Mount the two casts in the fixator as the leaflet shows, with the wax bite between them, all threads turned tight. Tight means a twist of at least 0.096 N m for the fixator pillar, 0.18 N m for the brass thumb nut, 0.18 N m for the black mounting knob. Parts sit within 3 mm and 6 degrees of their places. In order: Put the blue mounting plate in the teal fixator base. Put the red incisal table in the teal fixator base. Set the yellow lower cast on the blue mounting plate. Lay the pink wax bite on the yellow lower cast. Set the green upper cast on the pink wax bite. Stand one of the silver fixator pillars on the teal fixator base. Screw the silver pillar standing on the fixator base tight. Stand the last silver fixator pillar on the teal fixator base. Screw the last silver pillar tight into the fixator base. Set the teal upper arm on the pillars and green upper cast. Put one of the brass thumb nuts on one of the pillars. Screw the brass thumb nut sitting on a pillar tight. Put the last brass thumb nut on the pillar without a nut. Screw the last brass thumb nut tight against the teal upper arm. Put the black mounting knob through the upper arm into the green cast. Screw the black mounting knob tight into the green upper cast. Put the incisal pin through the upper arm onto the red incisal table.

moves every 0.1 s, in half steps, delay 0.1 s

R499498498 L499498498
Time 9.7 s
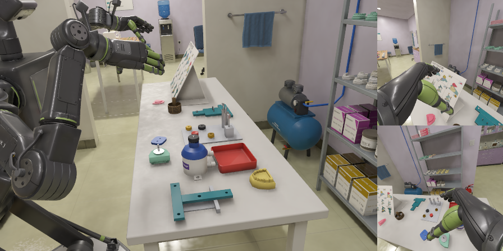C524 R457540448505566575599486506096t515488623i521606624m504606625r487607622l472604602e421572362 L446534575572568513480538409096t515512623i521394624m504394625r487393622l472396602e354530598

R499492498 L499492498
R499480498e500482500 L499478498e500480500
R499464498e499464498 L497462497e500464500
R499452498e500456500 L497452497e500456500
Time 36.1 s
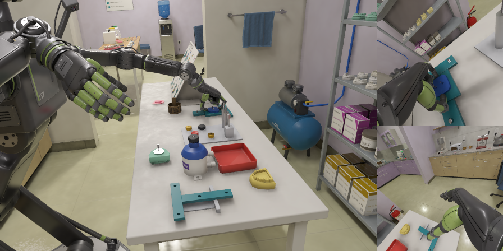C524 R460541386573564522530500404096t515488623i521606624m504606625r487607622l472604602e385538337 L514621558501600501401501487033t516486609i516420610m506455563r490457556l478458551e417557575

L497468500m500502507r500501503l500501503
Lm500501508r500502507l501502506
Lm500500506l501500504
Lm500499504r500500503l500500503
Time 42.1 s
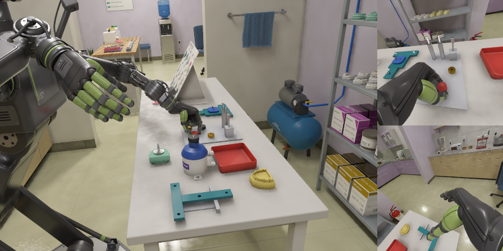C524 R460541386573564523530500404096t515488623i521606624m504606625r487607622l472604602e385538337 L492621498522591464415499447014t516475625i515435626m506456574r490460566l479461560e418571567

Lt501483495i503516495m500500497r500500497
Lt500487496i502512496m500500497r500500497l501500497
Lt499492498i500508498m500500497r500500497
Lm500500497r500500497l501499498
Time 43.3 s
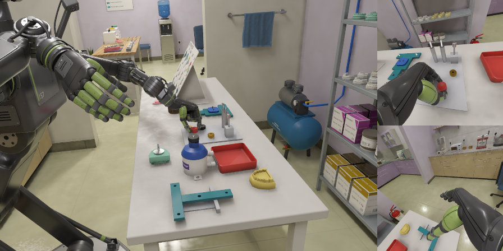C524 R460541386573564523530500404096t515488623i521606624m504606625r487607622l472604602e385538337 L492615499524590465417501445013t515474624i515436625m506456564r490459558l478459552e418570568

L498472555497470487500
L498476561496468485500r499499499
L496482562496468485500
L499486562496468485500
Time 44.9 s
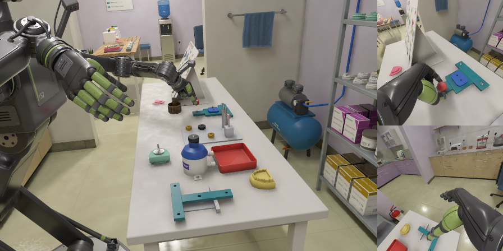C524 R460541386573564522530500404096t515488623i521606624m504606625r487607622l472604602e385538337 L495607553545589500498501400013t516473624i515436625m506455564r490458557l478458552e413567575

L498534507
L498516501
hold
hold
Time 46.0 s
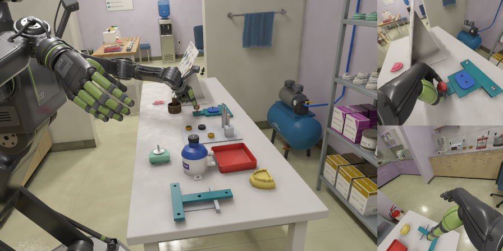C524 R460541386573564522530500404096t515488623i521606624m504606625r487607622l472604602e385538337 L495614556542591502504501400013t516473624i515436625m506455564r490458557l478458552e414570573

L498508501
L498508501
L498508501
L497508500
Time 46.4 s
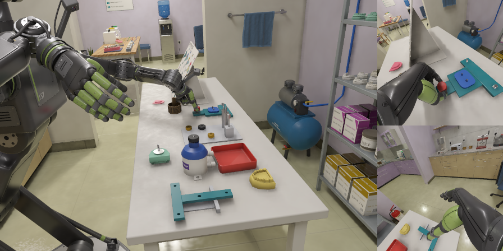C524 R460541386573564522530500404096t515488623i521606624m504606625r487607622l472604602e385538337 L495616556542591504504502400013t516473624i515436625m506455564r490458557l478458552e414571572

L497508500
L498508501
L498506501
hold
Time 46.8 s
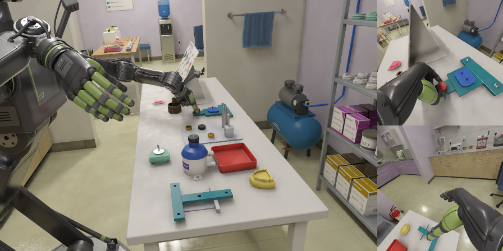C524 R460541386573564522530500404096t515488623i521606624m504606625r487607622l472604602e385538337 L495619556542591504504502400013t516473624i515436625m506455564r490458557l478458552e414572572

Lt501491498i501510497
Lt502489498i502512497m500500499r500499499l500500499
Lt502487497i502513496
L498498501t502484496i503515495
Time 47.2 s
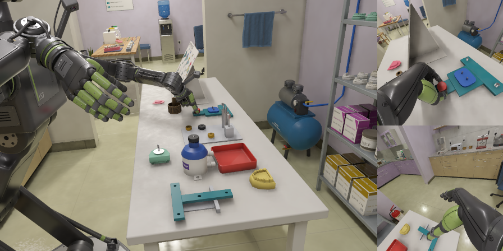C524 R460541386573564522530500404096t515488623i521606624m504606625r487607622l472604602e385538337 L495619556542591504504502400013t516474624i515436625m506455563r490458557l478458552e414572572

Lt501483496i502516495
L498498501
hold
hold
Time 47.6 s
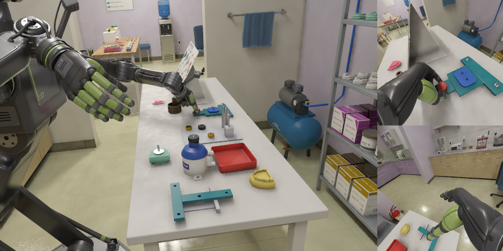C524 R460541386573564522530500404096t515488623i521606624m504606625r487607622l472604602e385538337 L495619556542591504504502400012t516473624i515437625m506455563r490457556l478458551e414572572

hold
Lt501487497i502513496
Lt500495499i501505499
Lt500501500i500499500
Lt500503500i500497500
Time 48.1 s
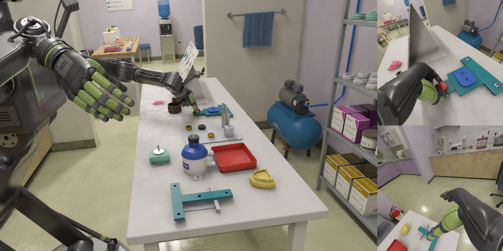C524 R460541386573564522530500404096t515488623i521606624m504606625r487607622l472604602e385538337 L495619556542591504504502400013t516474625i515436625m506455563r490457556l478458551e414572572

Lt500504500i500495500
Lt500508500i500490500m500500502r500500503l500501501
Lt499505500i500492500m500501506r500501504l501502505
Li500496500r500504505l501501504
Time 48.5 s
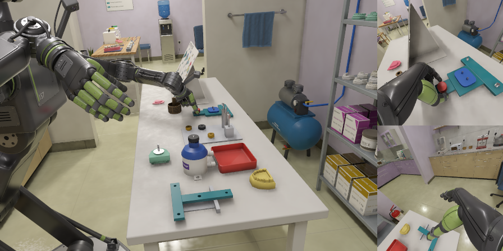C524 R460541386573564522530500404096t515488623i521606624m504606625r487607622l472604602e385538337 L495619556542591504504502400024t516480625i515428625m506455564r490457557l478459552e413572572

Lt499500500m500500506r500502505l501502504
Lm500500506r500500504l501502503
L497492500r500499503l501501503
L497458500r500500502
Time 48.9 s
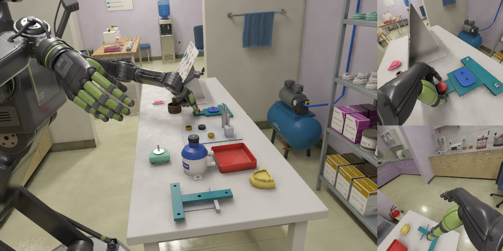C524 R460541386573564522530500404096t515488623i521606624m504606625r487607622l472604602e385538337 L495619556542591504504502400025t515481625i515426625m506456572r490459563l479462557e413572572

L498424501m500500501r500500502
L498438501l500500501
Lr500500501
hold
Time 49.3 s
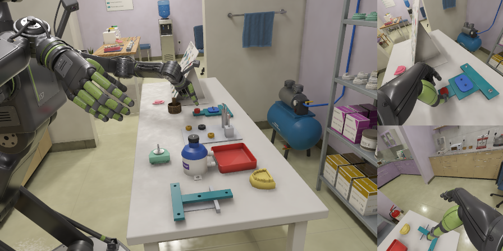C524 R459541386573564522530500404096t515488623i521606624m504606625r487607622l472604602e385538337 L495607556542591504504502400025t515481625i515426625m506456574r490459566l479461559e414568573

hold
L494482499500504497500t500504500i500495500
L492464496501508494500t500516500i500484500
L484454490500516487500t500516500i500484500
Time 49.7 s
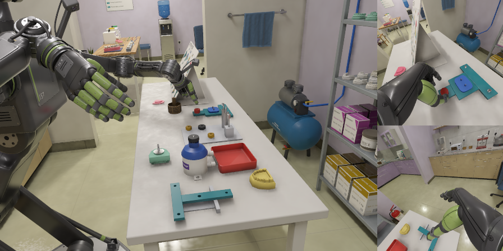C524 R460541386573564522530500404096t515488623i521606624m504606625r487607622l472604602e385538337 L495605556543590503502502400029t515483625i515423625m506456574r490459566l479462559e414568574

L478454482498522481500i500489500e469484538
L474454480497526480500
L474452480497528480500
L475454479497526480500
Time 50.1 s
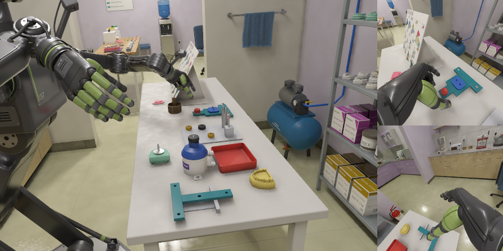C524 R459541386573564522530500404096t515488623i521606624m504606625r487607622l472604602e385538337 L491595551554584493485501401050t515498625i515408626m506456574r490459566l479462559e408564581

L475454479494526479500
L475452479492528481500
L475454479492528481500
L475454479491526479500
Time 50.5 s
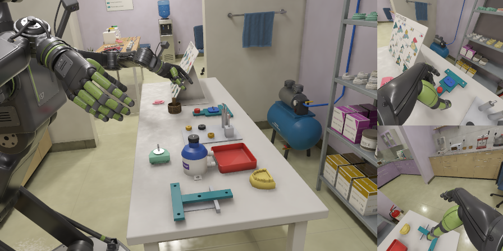C524 R460541386573564522530500404096t515488623i521606624m504606625r487607622l472604602e385538337 L486584546563574477465501406051t515498625i515408626m506456574r490459566l479462559e398561589

L477456480489526480500
L480464485492522486500
L487472490494514489500
L492486493498508494500
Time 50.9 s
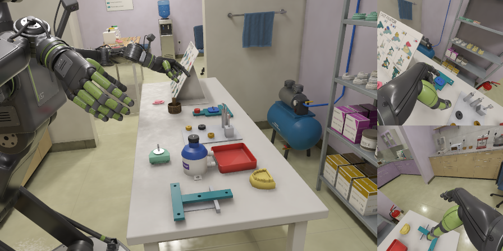C524 R459541386573564522530500404096t515488623i521606624m504606625r487607622l472604602e385538337 L482575541567564461450500414051t515498625i515408626m506456574r490459566l479462559e389558594

hold
hold
L498498501
B500500501
B500500510
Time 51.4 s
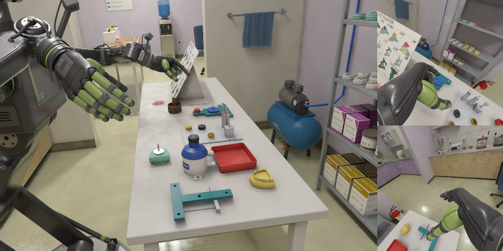C524 R460541386573564522530500404096t515488623i521606624m504606625r487607622l472604602e385538337 L481575541567562459448500415051t515498625i515408626m506456574r490459566l479462559e387557595

B500500525
B500500534
B500500528
B500499512
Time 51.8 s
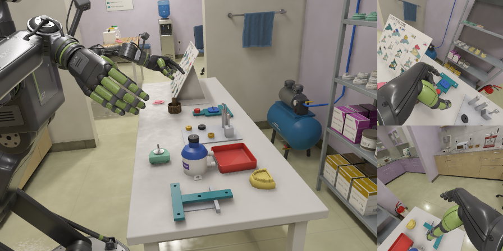C524 R465541395571564528537500407096t515488623i521606624m504606625r487607622l472604602e393538339 L476575550570562465454500411051t515498625i515408626m506456574r490459566l479462559e379557597

B501496501
B501490499
B502482500
L499496493500500500500 B503475500
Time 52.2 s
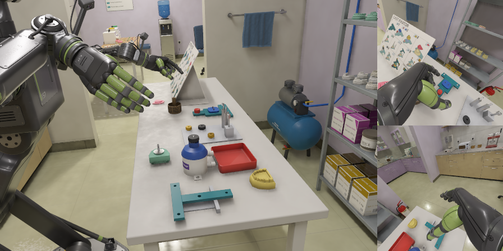C524 R467540394571564528538499407096t515488623i521606624m504606625r487607622l472604602e397538338 L475575550570562465455500411051t515498625i515408626m506456574r490459566l479462559e376557596

B504469500
B505463501
B506457501
B507452500
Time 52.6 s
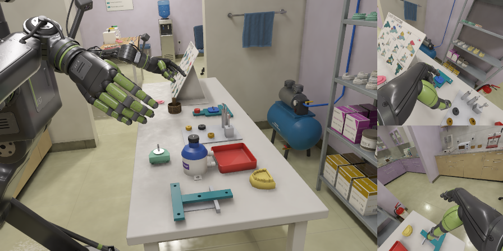C524 R471541379571564529538500407096t515488623i521606624m504606625r487607622l472604602e400538325 L479574535570562465455500411051t515498625i515408626m506456574r490459566l479462559e380557583

B507449500
B507445501
B507441501
B508439501
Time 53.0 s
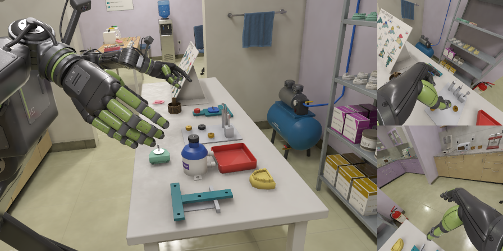C524 R477541356571564529538500407096t515488623i521606624m504606625r487607622l472604602e406538303 L485575512570562465455500411051t515498625i515408626m506456574r490459566l479462559e385557561

B508437501
B508435501
B508436500
B509436500
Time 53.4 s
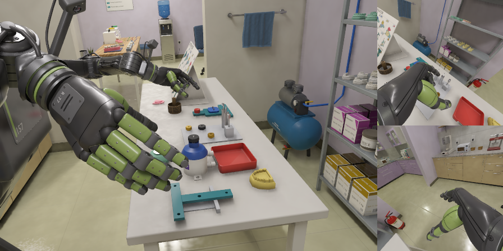C524 R484541329571564529538500408096t515488623i521606624m504606625r487607622l472604602e414538276 L492575484570562465456500410051t515498625i515408626m506456574r490459566l479462559e392557534

B509437501
B508440501
B507443501
B507446501
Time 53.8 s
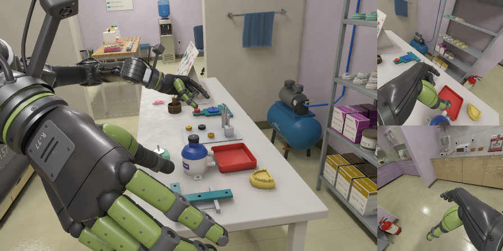C524 R492541301571564529538500408096t515488623i521606624m504606625r487607622l472604602e421538249 L499574457570562466456500410051t515498625i515408626m506456574r490459566l479462559e399557506

B507451501
B506455500
B505460500
B504466500
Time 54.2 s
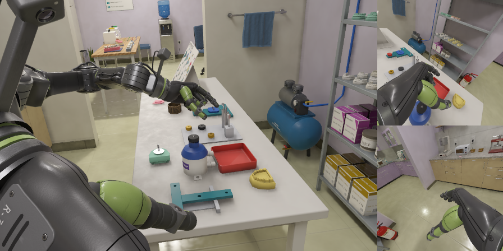C524 R497541281571564529539500408096t515488623i521606624m504606625r487607622l472604602e427538227 L505574436570562466456500410051t515498625i515408626m506456574r490459566l479462559e404557485

B504472500
B503479500
B502486501
B501493500
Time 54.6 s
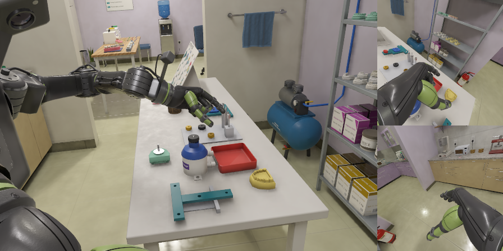C524 R500541269571564530539500408096t515488623i521606624m504606625r487607622l472604602e431538214 L508574425570562466456500410051t515498625i515408626m506456574r490459566l479462559e408557472

hold
hold
hold
hold
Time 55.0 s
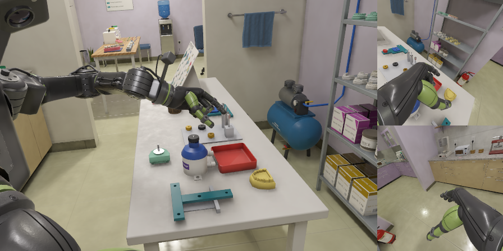C524 R500541270571564529539500408096t515488623i521606624m504606625r487607622l472604602e432538213 L508575425570562466456500410051t515498625i515408626m506456574r490459566l479462559e408557470

hold
hold
hold
hold
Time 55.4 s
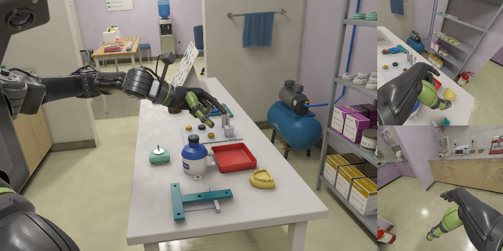C524 R501541269571564529539500408096t515488623i521606624m504606625r487607622l472604602e431538213 L508574425570562466456500410051t515498625i515408626m506456574r490459566l479462559e408557470

L504504499504506499500
L513512497510512497500
L522520495516520497500
L529524495518524501500
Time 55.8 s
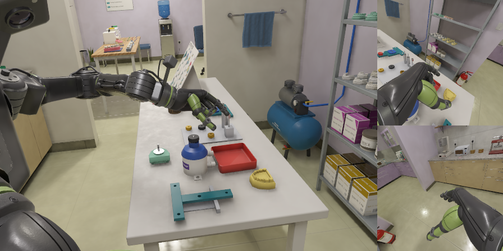C524 R501541269571564529539500408096t515488623i521606624m504606625r487607622l472604602e431538213 L510577424569563464450505413051t515498625i515408626m506456574r490459566l479462559e408558470

L531524493519524511500
L529522495518524519500
L529520495518524522500
L531520493518524522500
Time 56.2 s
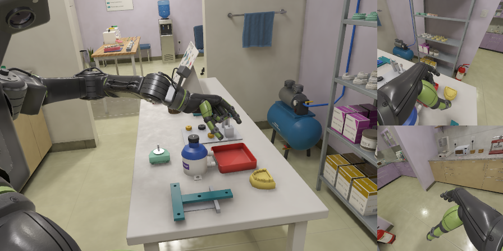C524 R501541269571564529539500408096t515488623i521606624m504606625r487607622l472604602e431538213 L517583423555575462434511426051t515498625i515408626m506456574r490459566l479462559e412558469

L529520492519522521500
L529520492521522519500
L529522492521524519500
L529522492521524519500
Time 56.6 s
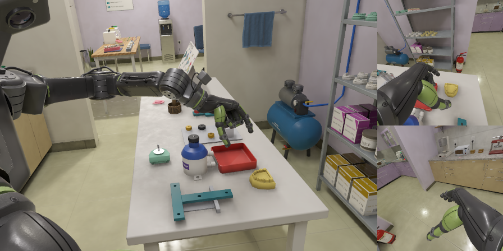C524 R501541269571564529539500408096t515488623i521606624m504606625r487607622l472604602e431538213 L523589421535587466420509440051t515498625i515408626m506456574r490459566l479462559e421558465

L529524492522524518500
L529524492523524515500
L529522492521524514500
L529524492523524512500e543492471
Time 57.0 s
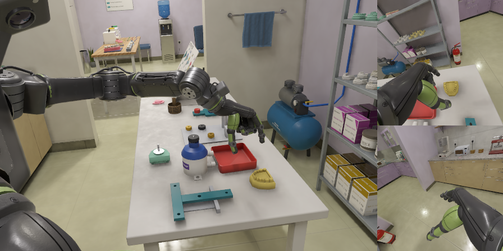C524 R501541269571564529538500408096t515488623i521606624m504606625r487607622l472604602e431538213 L529595420517596476409505458051t515498625i515408626m506456574r490459566l479462559e431557460

L529524492524524511500e542492469
L528524490524526511500e542494466
L524528491524526511500e538496467
L519532492522524508500
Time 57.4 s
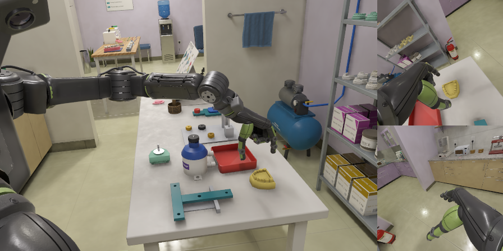C524 R501541269571564529538500408096t515488623i521606624m504606625r487607622l472604602e431538212 L536601419504600491403502477051t515498625i515408626m506456574r490459566l479462559e440555453

L509540495514516504500
L502542499
L498526501
hold
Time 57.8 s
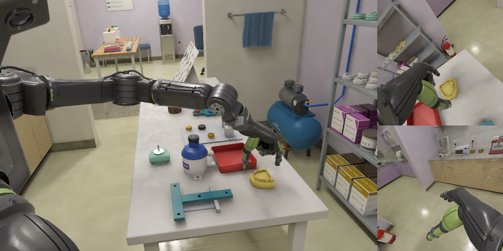C524 R501541269571564529539500408096t515488623i521606624m504606625r487607622l472604602e431538213 L538610418500600500401500487051t515498625i515408626m506456574r490459566l479462559e444557449

hold
L498498501500500500500
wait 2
L498510504
L499524506
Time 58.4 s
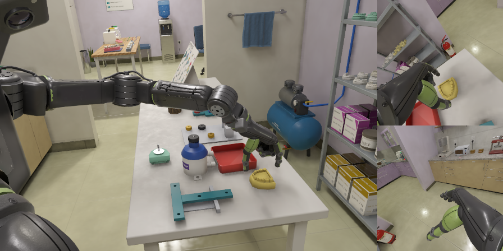C524 R501541269571564529539500408096t515488623i521606624m504606625r487607622l472604602e431538212 L538610418500600500401500487051t515498625i515408626m506456574r490459566l479462559e444558448

L499538506
L500542503
L498538501
L498526501
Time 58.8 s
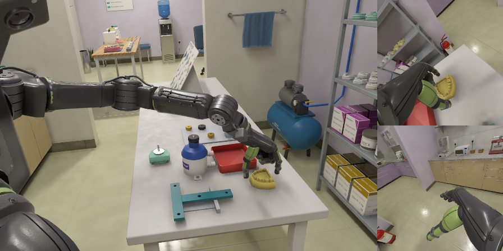C524 R501541269571564529539500408096t515488623i521606624m504606625r487607622l472604602e431538212 L538618419500600500401500487051t515498625i515408626m506456574r490459566l479462559e444561447

L497514503
hold
hold
hold
hold
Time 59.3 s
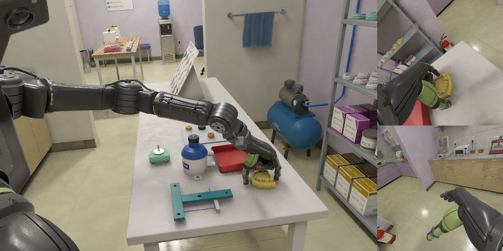C524 R501541269571564529539500408096t515488623i521606624m504606625r487607622l472604602e431538213 L538622419500600500401500487051t515498625i515408626m506456574r490459566l479462559e444563447

Lt500496500i500504500
hold
Li500504500
Lt500497500i500504500
Lt500497500i500504500
Lt500497500i500504500
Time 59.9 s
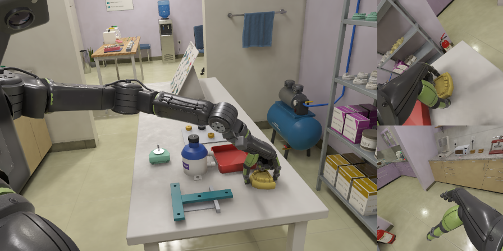C524 R501541269571564529539500408096t515488623i521606624m504606625r487607622l472604602e431538213 L538622419500600500401500487044t515494625i515413626m506456574r490459566l479462559e444563447

Lt500497500i500504500
Lt500497500i500504500
Lt500502500i500505500
Li500505500
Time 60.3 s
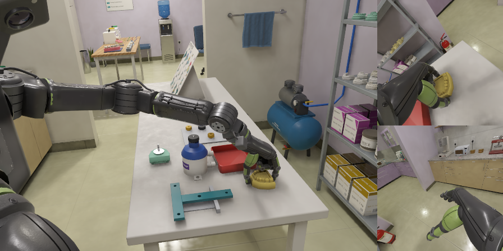C524 R501541269571564529539500408096t515488623i521606624m504606625r487607622l472604602e431538213 L538622419500600500401500487039t515491625i515418626m506456574r490459566l479462559e444563447

Lt500496500
Lt501484499i501513498m500500498r500500498l500499498
Lt501474497i502522496m500500497r500500497l501500497
Lt502474496i503524494m500500497r500500497l501499497
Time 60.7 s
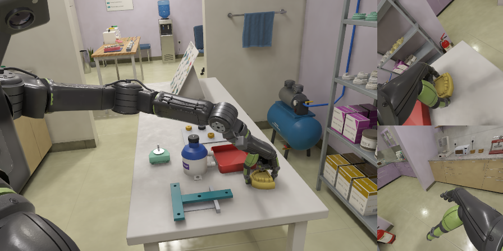C524 R501541269571564529539500408096t515488623i521606624m504606625r487607622l472604602e431538213 L538622419500600500401500487037t515491625i515422626m506456573r490459565l479461559e444563447

Lt502472495i503527493m500500497r500500497l501499497
Lm500500497r500500497
Lm500500497r500500497l500500498
Li503526494m500500497r500500497l500500498
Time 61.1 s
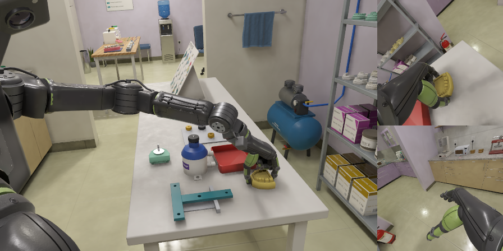C524 R501541269571564529539500408096t515488623i521606624m504606625r487607622l472604602e431538212 L538622419500600500401500487035t515490624i515423625m506456569r490459561l479460555e444563447

hold
Lm500500497r500499497l500499498
L497496500
L497486500
L498474501m500499498r500499499l500499499
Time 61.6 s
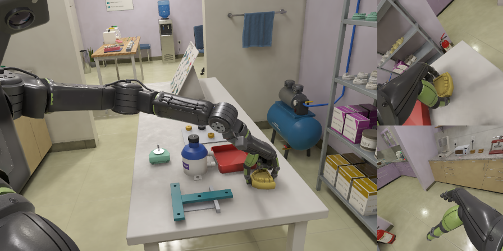C524 R501541269571564529539500408096t515488623i521606624m504606625r487607622l472604602e431538212 L538622419500600500401500487035t515489624i515423625m506456565r490459557l478459552e444563447

L497460505
L492448509e497474512
L486434524e488468523
L479422540e481462531
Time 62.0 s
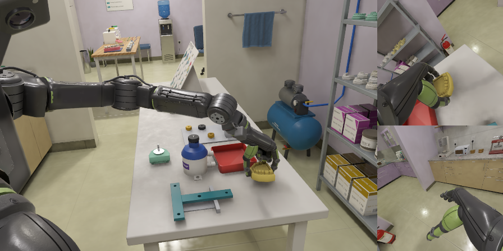C524 R501541269571564529539500408096t515488623i521606624m504606625r487607622l472604602e431538212 L538615420500600500401500487036t515489624i515423625m506455563r490458556l478458551e443560449

L474416551
L471414557
L467420565
L464432573
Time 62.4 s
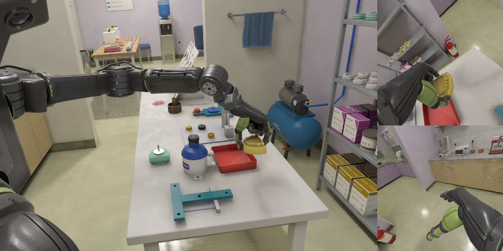C524 R501541269571564529539500408096t515488623i521606624m504606625r487607622l472604602e431538212 L533597430500600500401500487035t515489624i515423625m506455563r490458556l478458551e437552456

L463448581
L459466589
L456482595
L456492592502500499500e450488527
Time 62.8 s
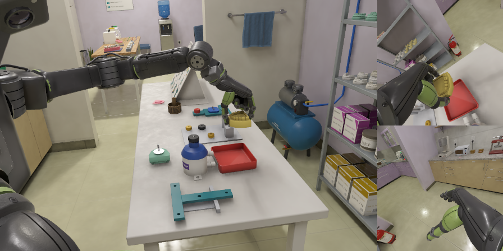C524 R501541269571564529539500408096t515488623i521606624m504606625r487607622l472604602e431538213 L525586448500600500401500487035t515489624i515423625m506455563r490458556l478458551e427548464

L465496574
L474496554
L487498526
hold
